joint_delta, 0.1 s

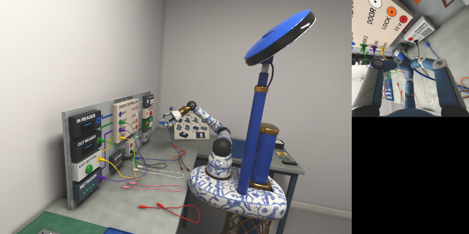R joints 99 97 125 115 108 -70 -7, 483 -203 281, 74 37 -57, -52 -24 -82, 0, tips 0 -8 130, 8 2 134, -8 2 134. Torso joints 572. Base. Camera 137 1055 663, 19 -95 -24, -97 -22 8

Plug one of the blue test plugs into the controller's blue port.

R512488548472572507464511t500511491i477490477m524489476 T505 B500500500
